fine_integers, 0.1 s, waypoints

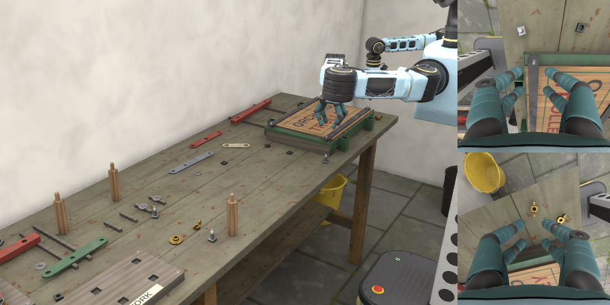R 418 -303 914, 0 0 -100, -94 34 0, 24, tips 18 -20 131, 19 20 131, -19 21 131, -19 -21 131. L 385 176 947, 0 0 -100, 100 -1 0, 32, tips 18 24 131, 19 -24 131, -19 -24 131, -19 24 131. Base. Camera -288 1703 1593, 54 -73 -42, -80 -59 -1
41772,-30267,91436,18057,-25702,-65,2424,1833,-2009,13141,1857,2036,13135,-1857,2072,13123,-1857,-2087,13125,38493,17620,94729,22283,22113,-3,3248,1840,2435,13066,1857,-2434,13142,-1857,-2413,13131,-1857,2419,13142,0,0,0

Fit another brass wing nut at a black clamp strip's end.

41492,-30844,90056,18100,-25734,-139,1485,1833,-1425,13139,1857,1484,13131,-1857,1579,13122,-1857,-1594,13124,38518,17648,94755,22248,22084,-72,3201,1844,2432,13069,1857,-2424,13148,-1857,-2403,13137,-1857,2484,13120,-1,1,0
